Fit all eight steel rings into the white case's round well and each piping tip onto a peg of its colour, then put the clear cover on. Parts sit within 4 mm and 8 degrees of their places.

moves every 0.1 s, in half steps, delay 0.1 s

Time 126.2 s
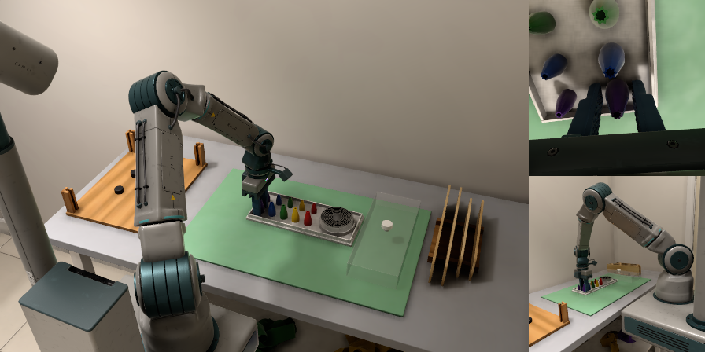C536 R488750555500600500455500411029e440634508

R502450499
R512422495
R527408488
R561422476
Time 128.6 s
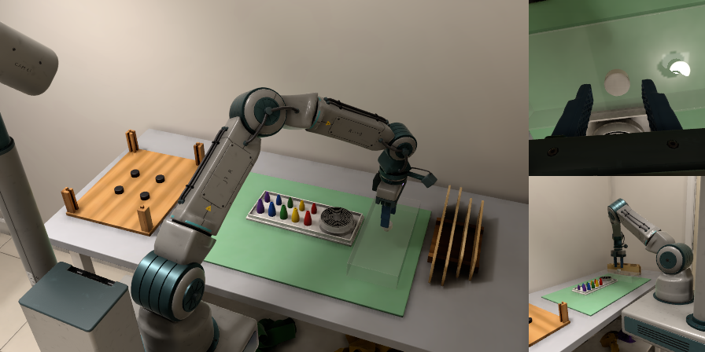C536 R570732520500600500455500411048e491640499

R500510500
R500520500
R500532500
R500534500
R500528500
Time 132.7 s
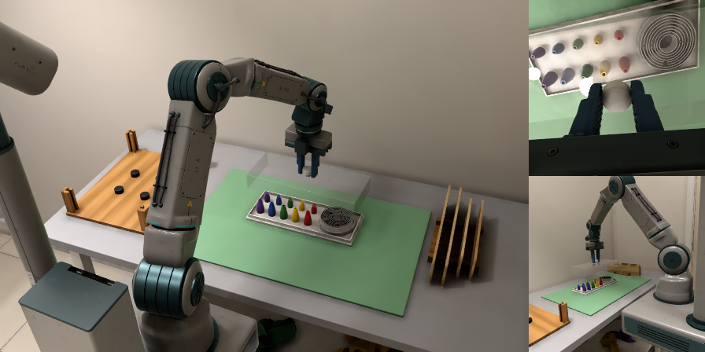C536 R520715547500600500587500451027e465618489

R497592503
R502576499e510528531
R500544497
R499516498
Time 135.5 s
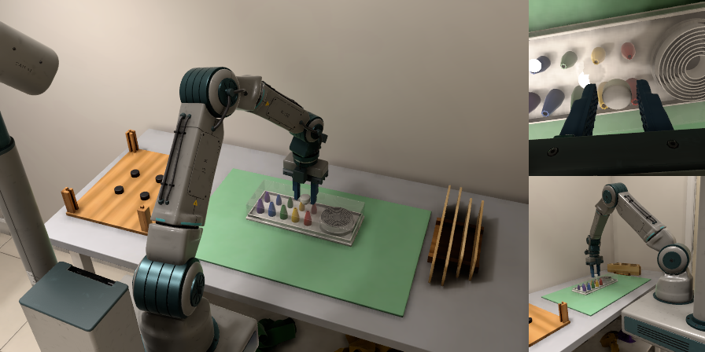C536 R519735548500600500589500453038e468625497

R494390489500500500513
R487390477
R476404458
R464424441
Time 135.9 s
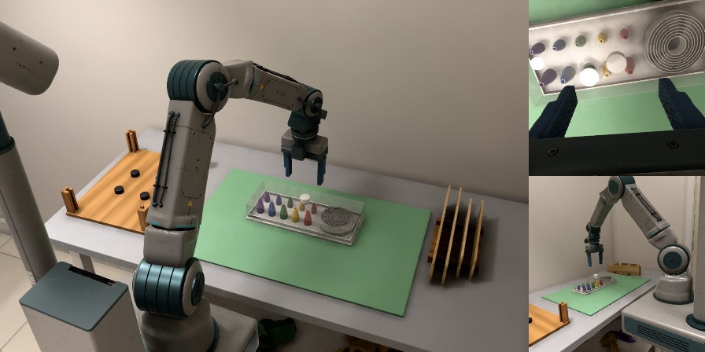C536 R518715546500600501588500453080e463617487

R462450438
R468474446
R478492464
hold
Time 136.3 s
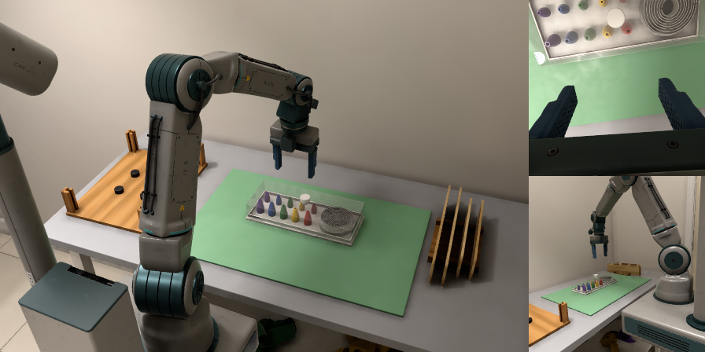C536 R511703536501600501588500453080e458608473

hold
hold
hold
hold
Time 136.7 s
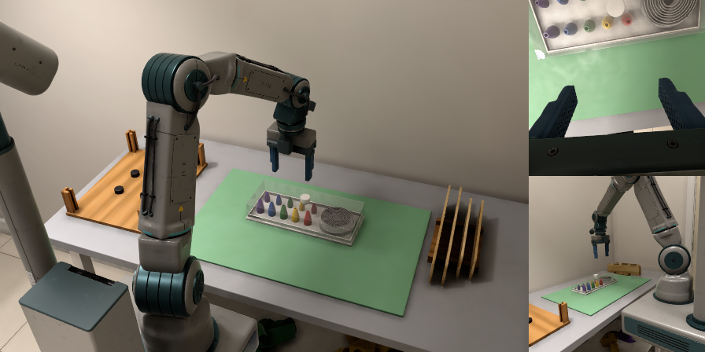C536 R509703533500600500588500453080e457607471

hold
hold
hold
hold
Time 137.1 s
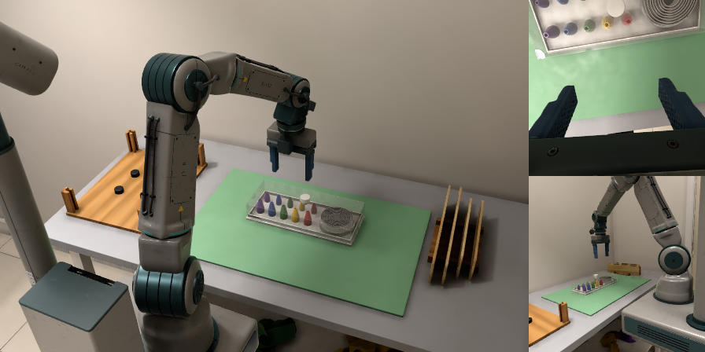C536 R509703532500600500588500453080e457607471

hold
hold
hold
hold
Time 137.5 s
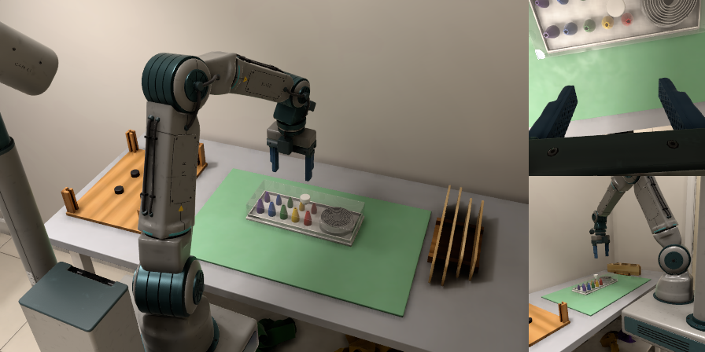C536 R509703532500600500588500453080e457607471

done
